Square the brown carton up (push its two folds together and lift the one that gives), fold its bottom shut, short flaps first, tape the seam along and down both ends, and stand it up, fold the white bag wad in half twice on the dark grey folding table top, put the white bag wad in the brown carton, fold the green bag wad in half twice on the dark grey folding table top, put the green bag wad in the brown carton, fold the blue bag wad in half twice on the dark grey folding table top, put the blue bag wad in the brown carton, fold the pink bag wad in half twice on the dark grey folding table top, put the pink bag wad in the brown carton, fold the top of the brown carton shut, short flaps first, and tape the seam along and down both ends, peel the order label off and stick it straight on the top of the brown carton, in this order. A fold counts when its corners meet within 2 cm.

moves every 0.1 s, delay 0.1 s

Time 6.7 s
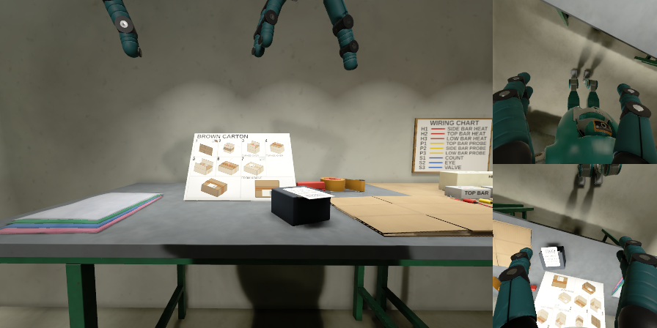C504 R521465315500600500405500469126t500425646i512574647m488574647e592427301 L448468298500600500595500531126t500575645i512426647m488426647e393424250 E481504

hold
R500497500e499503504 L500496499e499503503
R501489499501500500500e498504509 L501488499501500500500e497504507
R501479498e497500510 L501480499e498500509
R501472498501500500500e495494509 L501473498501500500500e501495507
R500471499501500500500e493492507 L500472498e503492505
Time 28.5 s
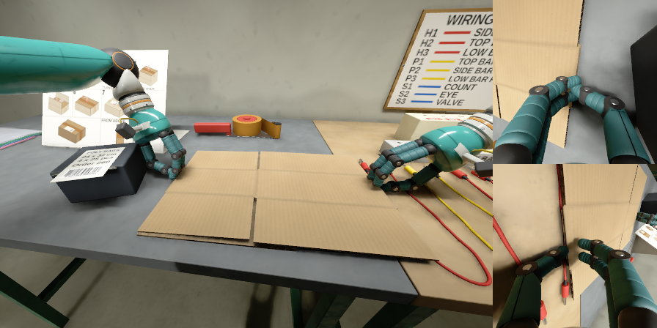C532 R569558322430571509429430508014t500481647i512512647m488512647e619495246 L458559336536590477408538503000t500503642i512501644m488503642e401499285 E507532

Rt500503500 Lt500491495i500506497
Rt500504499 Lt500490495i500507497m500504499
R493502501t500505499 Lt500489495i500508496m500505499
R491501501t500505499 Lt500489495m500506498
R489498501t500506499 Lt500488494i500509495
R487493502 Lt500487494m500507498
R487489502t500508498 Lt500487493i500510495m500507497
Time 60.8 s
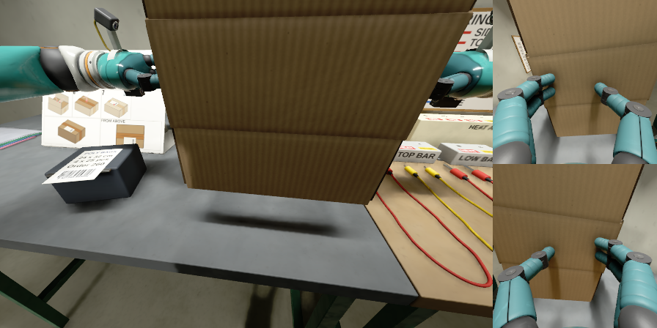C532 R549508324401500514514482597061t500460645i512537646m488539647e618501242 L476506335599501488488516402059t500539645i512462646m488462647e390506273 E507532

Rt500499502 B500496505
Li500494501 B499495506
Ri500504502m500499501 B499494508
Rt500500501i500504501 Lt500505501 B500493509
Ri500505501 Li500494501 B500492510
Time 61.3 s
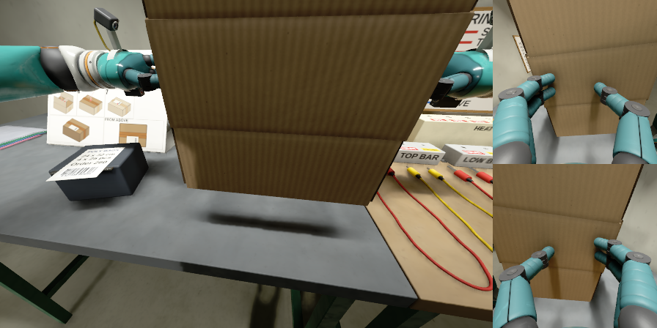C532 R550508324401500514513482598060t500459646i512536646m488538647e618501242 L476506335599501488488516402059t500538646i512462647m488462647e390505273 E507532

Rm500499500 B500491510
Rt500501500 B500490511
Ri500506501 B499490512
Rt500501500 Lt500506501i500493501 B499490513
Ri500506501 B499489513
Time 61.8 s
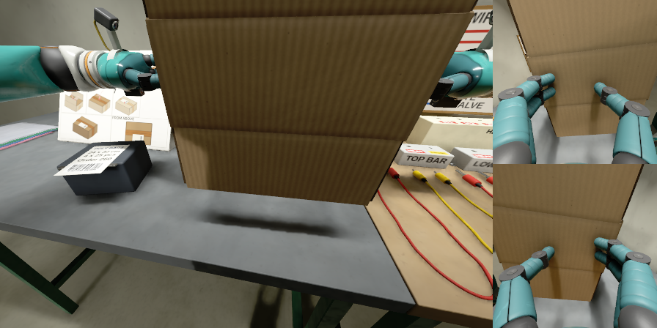C532 R550508324401500514513482597060t500460646i512537647m488539647e618501242 L476506335599501488488516402059t500538646i512462647m488462647e390505273 E507532

Lt500506500 B500489513
Rt500501501i500506501 B500490512
R488499500 B500490512
Ri500506501m500497500 B499490511
Ri500506501 Lt500506501 B499491511
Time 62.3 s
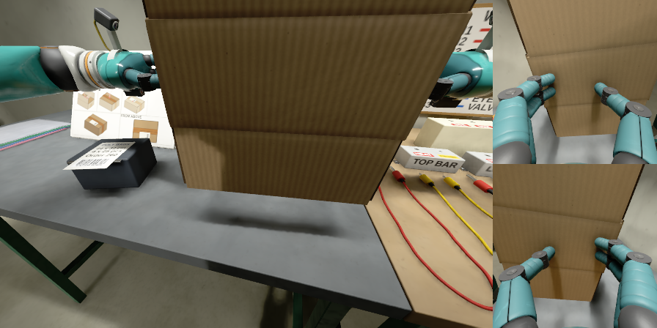C532 R550508324401500514514482597060t500461646i512538647m488539647e618501242 L476506335599501488488516402059t500539645i512462646m488462647e390506273 E507532

B500492510
B500493509
Rt500501500m500496500 B500494508
Li500492501 B500494507
Ri500506501 B500495505
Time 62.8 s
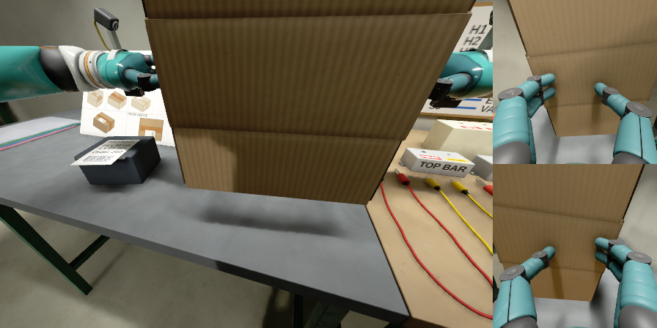C532 R549508324401500514514482597060t500461646i512538647m488539647e618501242 L476506335599501488488516402059t500539645i512462646m488462647e390506273 E507532

Ri500506501m500495499 Lt500506502 B499497503
B500498502
Rt500500501 Lm500499500
Rt500498501m500501500 B500499501
Lt500507501 B499499502
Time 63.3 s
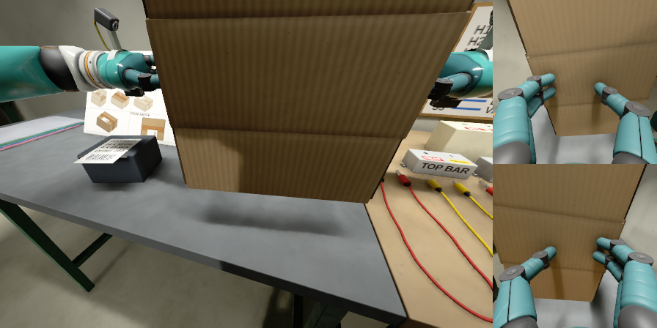C532 R549508324401500514514482597057t500463645i512540646m488535646e618501242 L476506335599501488488517402059t500539646i512462646m488462647e390505273 E507532

Ri500503502m500503501 B500497504
Rt500496502 Li500491501 B500495505
Ri500502501 B500494507
Rt500495502i500502501 B500494508
Ri500502501 B499493509
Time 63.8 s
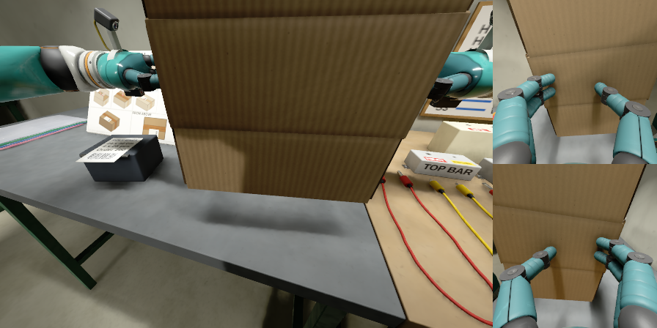C532 R550508324401500514514482597059t500463645i512539647m488538647e618501242 L476506335599501488488516402060t500539646i512463646m488462646e390505273 E507532

Rt500496501 B499492510
B500491511
Lt500505501i500491502 B500490512
B499489512
Lt500502500i500497501m500501500 B499489512
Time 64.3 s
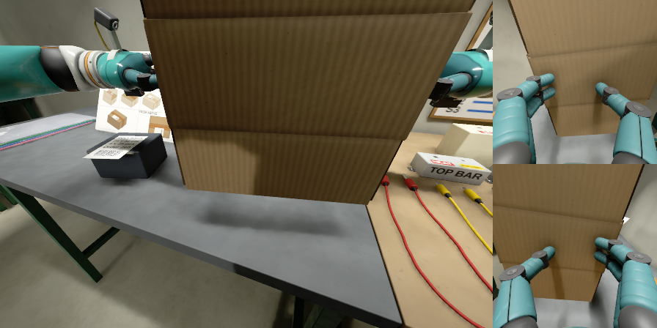C532 R550508324401500514514482597060t500461646i512538647m488538647e618501242 L476506335599501488488517402061t500540646i512461646m488462646e390505273 E507532

Ri500504501 Lt500496500i500503500m500504500 B500490512
Lt500492499i500506499m500507499 B500490513
Lt500491499i500507499 B500490513
Li500507500m500505500 B499490512
Rt500497500 Lt500494500i500506500m500500501 B499491511
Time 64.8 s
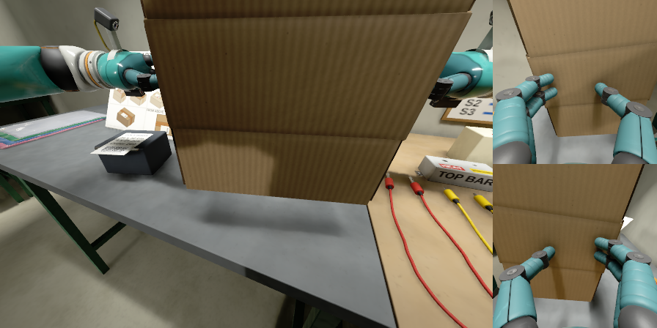C532 R549508324401500514514482597060t500461646i512537647m488538647e618501242 L476506335599501488488516402058t500539645i512461646m488466646e390505273 E507532

Lt500497501i500504501m500498501 B500491510
Ri500505501m500501500 Lt500498501 B500492509
Lt500499501i500503501m500497501 B500493509
Lt500500501 B500494508
Rt500498501m500502500 B499495506
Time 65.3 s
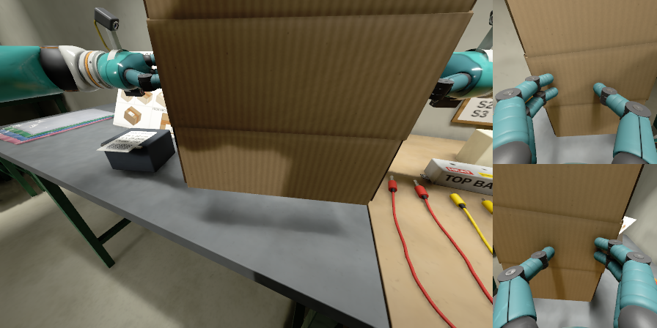C532 R549508324401500514514482597060t500460645i512537646m488537647e618502242 L476506335599501488488516402056t500537645i512460646m488466646e389505273 E507532

Ri500506501 Lm500497500 B499496504
Lt500501500i500503500 B500497503
Rt500498501
Ri500506501 Lt500501501 B500497504
Rt500498501 Lt500501501 B500491511
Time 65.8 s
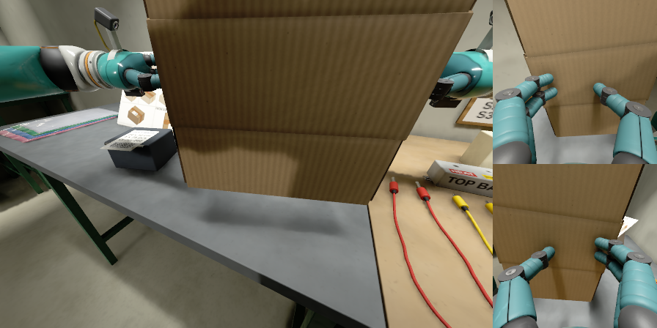C532 R549508324401500514514482597060t500461645i512538646m488538646e618502242 L477506335599501488488517402057t500537644i512460646m488465646e389506273 E507532

B499484520
Ri500506501 Li500502501m500497501 B499481523
B499484518
hold
hold
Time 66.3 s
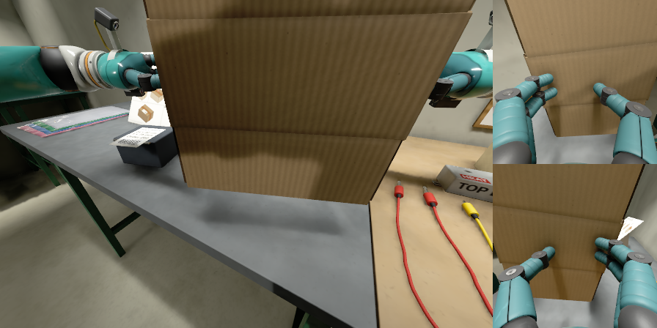C532 R549508324401499514514482597060t500461645i512538646m488539646e617502242 L476506335599501488488517402057t500537644i512460646m488465646e389506273 E507532

Lt500502501
hold
hold
hold
Rt500498502m500500501
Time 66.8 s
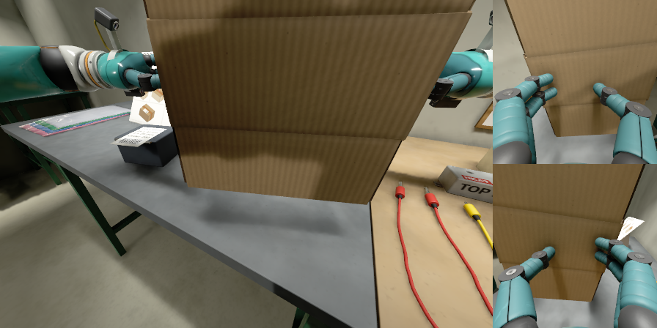C532 R549508324401500514514482597060t500461645i512538646m488539646e618502242 L476506335599501488488517402057t500537644i512460646m488465646e389506273 E507532

hold
hold
hold
R488502500 L512502496
R488514500t500497500 L512515496
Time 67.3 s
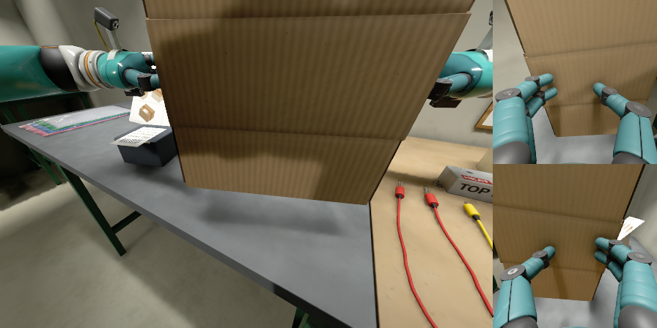C532 R549508324401500514513482597060t500461646i512538646m488538647e618501242 L476506335599501488488517402057t500537644i512460646m488465646e390505273 E507532

R488527500m500499500 L512528497
R488534501 L512534497
R488532501i500505502 L512533496
R488526500 L512527496
R488520500 L512519496
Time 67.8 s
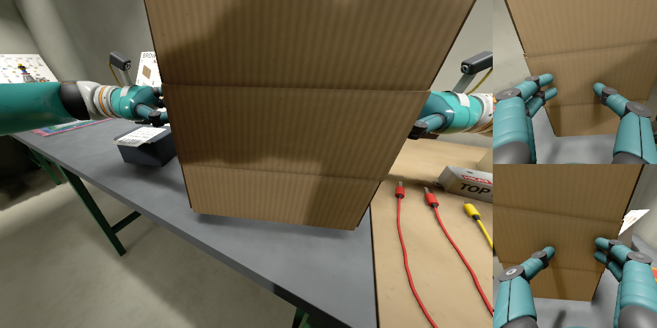C532 R549523324401500514514482597060t500460646i512538647m488538647e614508243 L476521335599501488488517402057t500537644i512460646m488465646e393512272 E507532

R488513500t500498501i500506501 L512513496
R488508500 L512509497
R488504500
Rt500498501
Ri500506501
hold
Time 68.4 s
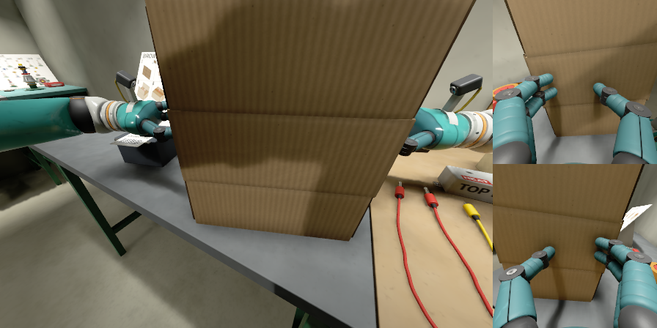C532 R549528324401499514514482597060t500461646i512538647m488538647e612511243 L477527335599501489489517402057t500537644i512460646m488465646e396514271 E507532

R490501501t500496501i500508501m500502500 L510500497
R499499500 L501498499t500509502i500495501m500490501
R509496498t500495500i500509501m500503500e500504496 L491496500t500521502i500485501m500481501e499503497
R518493497i500506500m500501500e501505493 L482494502500500501500t500523500i500481500m500478500e499504496
R520492496502500499500t500503499i500499499m500495500e502502495 L480490503502501502500t500517499i500482499m500481499e498499499
R513489495510496493500i500498499m500495500e502497500 L487477503512505504500t500510499i500489499
R506486495517492487500t500505500i500497499m500495500e503491504 L494463503522509507500
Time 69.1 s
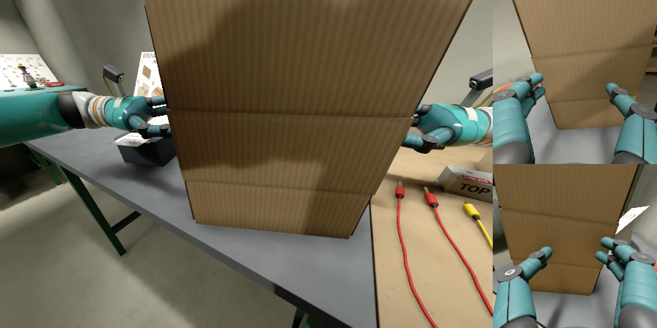C532 R555526323401500514513481597068t500457646i512546647m488539647e612512241 L471524335599502487487518402099t500559646i512442647m488443647e395515270 E507532

R501484495521491484500t500505500i500496500m500495500e507485506 L498455502526511509500i500498500
R498484493521491484500t500505500i500495500m500495500e510482504 L500455501526512510500
R498484493521491484500t500505500i500495500m500495500e510480502 L501454501526512509500
R498484493521490484500t500505500i500495500m500495500 L501453501526511509500
R498483493522490484500t500505500i500495500m500495500 L501454501526511509500
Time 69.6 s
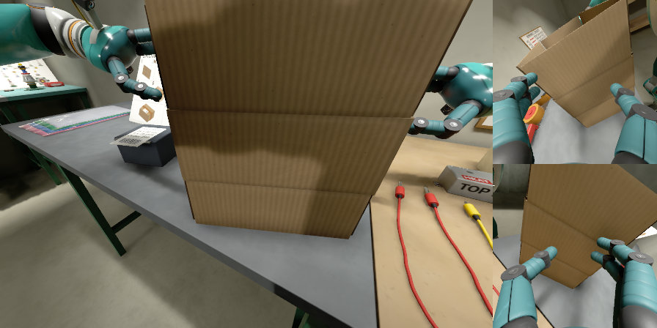C532 R556518319403525503489447584054t500465646i512540647m488532647e616505243 L469502336593526475464555424109t500564645i512437646m488438646e394499280 E507532

R497483492522491484500t500505500i500495500m500495500 L502456501526511509500
R498483492521491484500t500505500i500495500m500495500 L504461501526511509500
R498483492521491485500t500505500i500495500m500495500 L509467501526511509500
R497484492521490485500t500505500i500495500m500495500 L521478503526511509500
R497484492521490484500t500505500i500495500m500495500 L530491504526512509500
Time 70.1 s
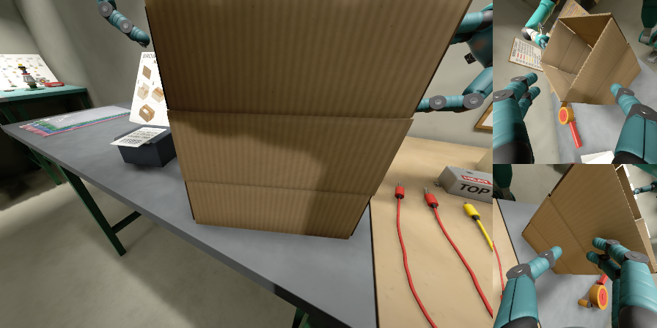C532 R555510315415552502457427553039t500472646i512533647m488524647e621495242 L471481336582553477442575468110t500564645i512437646m488438646e397481287 E507532

R498483492521491484500t500505500i500495500m500495500e510479496 L530511504526511509500
R497483492521491484500t500505500i500495500m500495500e509479495 L523522503524510508500
R496484492521491484500t500505500i500495500m500495500e507482495 L511517501514506505500
R497484493520491486500t500505500i500495500m500495500e506484495 L503504500
R499492495511495492500t500505500i500495500m500495500 L500502500
